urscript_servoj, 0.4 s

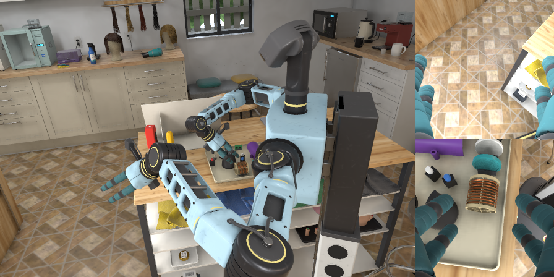R joints 83 47 -97 109 -81 115 118, 330 -243 121, -50 -39 -77, -61 79 0, 62, tips 19 -39 131, 19 39 131, -19 39 131, -19 -39 131. L joints 79 99 -62 140 -99 52 -60, 466 279 314, 75 -25 -61, -32 -95 0, 112, tips 19 66 131, 19 -66 131, -19 -66 131, -19 66 131. Torso joints 688. Base. Camera -4 844 793, 33 -82 -46, -94 -34 -6
servoj([1.4537, 0.8125, -1.6926, 1.9019, -1.4066, 2.0137, 2.0659]) # right
rq_move(114) # right
set_thumb([0.019, -0.039, 0.131]) # right
set_index([0.019, 0.039, 0.131]) # right
set_middle([-0.019, 0.039, 0.131]) # right
set_ring([-0.019, -0.039, 0.131]) # right
servoj([1.3725, 1.7353, -1.0789, 2.4349, -1.7354, 0.9008, -1.0496]) # left
rq_move(0) # left
set_thumb([0.019, 0.066, 0.131]) # left
set_index([0.019, -0.066, 0.131]) # left
set_middle([-0.019, -0.066, 0.131]) # left
set_ring([-0.019, 0.066, 0.131]) # left
set_torso([0.688])
set_base([0.000, 0.000, 0.0000])

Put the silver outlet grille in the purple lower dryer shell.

servoj([1.4535, 0.8148, -1.6926, 1.9087, -1.4062, 2.0123, 2.0710]) # right
set_middle([-0.019, 0.039, 0.132]) # right
set_ring([-0.019, -0.039, 0.132]) # right
servoj([1.3745, 1.7426, -1.0781, 2.4408, -1.7321, 0.8989, -1.0499]) # left
set_base([-0.069, -0.037, -0.0710])
